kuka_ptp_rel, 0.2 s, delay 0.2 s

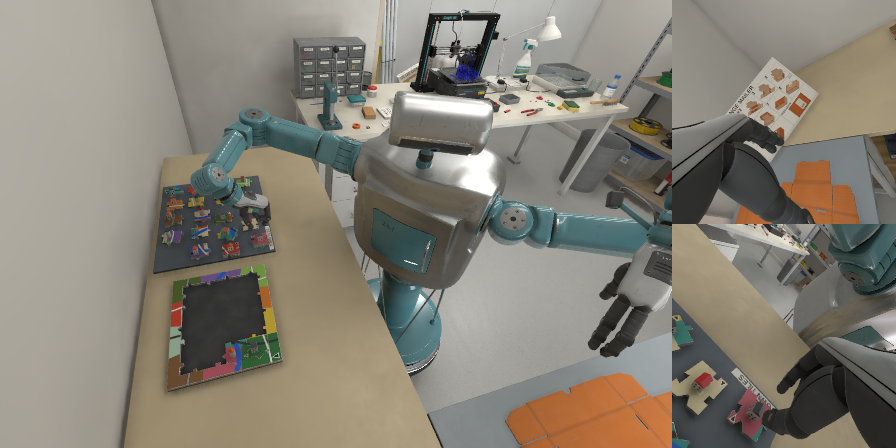R joints -48 105 63 105 129 -105 -117, 378 -377 883, 1 0 -100, -85 52 0, 13, tips 15 27 125, 15 67 125, 6 43 74. L joints 65 106 2 115 111 -96 25, 360 421 1127, 0 0 -100, -100 0 0, 96, tips 15 12 123, 21 -106 124, 4 -106 125. Torso joints 159. Base. Camera 863 223 1578, -62 -40 -68, -58 81 5

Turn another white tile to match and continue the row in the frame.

R: PTP_REL {A1 2.04, A2 0.40, A3 -5.67, A4 0.44, A5 -0.80, A6 3.31, A7 -1.98}
R: GRIP(13.1)
L: PTP_REL {A1 -0.22, A2 0.14, A3 0.29, A4 -0.13, A5 0.13, A6 0.01, A7 -0.06}
SET_torso({t1 -0.8})
